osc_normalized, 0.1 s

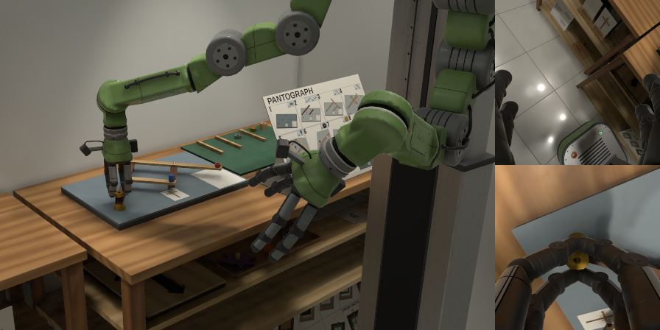R 461 -518 71, 0 0 -100, -22 -98 0, 0, tips 19 -4 146, 18 6 146, -18 5 146, -18 -4 146. L 523 192 312, 41 -55 -73, -52 -80 31, 126, tips 18 74 147, 18 -74 147, -18 -74 147, -18 74 147. Base. Camera 1132 989 809, -54 -75 -38, -82 57 2

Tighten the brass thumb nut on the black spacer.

[-0.001, 0.001, -0.005, 0.006, 0.006, -0.334, 1.00, 0.000, 0.000, 0.000, 0.000, 0.000, 0.000, 0.000, 0.000, 0.000, 0.000, 0.000, 0.000, 0.000, 0.000, 0.000, 0.000, 0.000, 0.000, -1.00, 0.000, 0.000, 0.000, 0.000, 0.000, 0.000, 0.000, 0.000, 0.000, 0.000, 0.000, 0.000, 0.000, 0.000, 0.000]
